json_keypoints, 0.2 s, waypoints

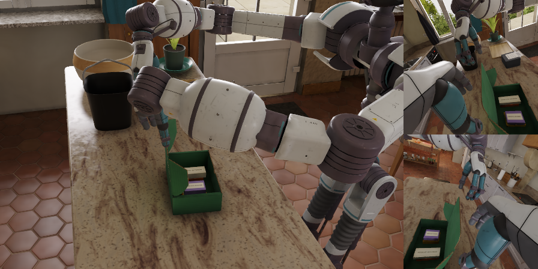R 723 -132 313, -17 19 -97, 50 86 8, 74, tips 22 11 153, 30 105 155, 6 105 155. L 756 87 313, -21 -12 -97, -21 97 -7, 74, tips 21 -11 153, 30 -105 155, 6 -105 154. Base. Camera 947 1042 938, -27 -79 -55, -95 30 3
{"right": {"points": [743.5, -154.0, 429.1, 699.6, -172.2, 309.3, 746.9, -91.1, 316.7], "thumb": [21.7, 10.6, 152.9], "index": [30.1, 104.9, 154.8], "middle": [5.6, 105.3, 154.7]}, "left": {"points": [780.8, 101.0, 429.4, 745.8, 132.8, 309.5, 766.0, 41.1, 316.2], "thumb": [21.4, -10.6, 152.9], "index": [29.6, -105.0, 154.9], "middle": [6.0, -105.2, 154.4]}, "base": [0.0, 0.0, 0.000]}

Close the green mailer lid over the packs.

{"right": {"points": [743.3, -153.5, 414.5, 699.4, -171.2, 294.8, 746.0, -90.5, 302.2], "thumb": [21.7, 10.2, 152.9], "index": [30.1, 104.6, 154.8], "middle": [5.6, 105.0, 154.7]}, "left": {"points": [778.9, 102.2, 414.9, 743.8, 133.7, 295.0, 764.3, 42.5, 301.7], "thumb": [21.4, -11.0, 152.9], "index": [29.6, -105.7, 154.9], "middle": [6.0, -104.9, 154.4]}, "base": [0.0, -0.1, 0.000]}
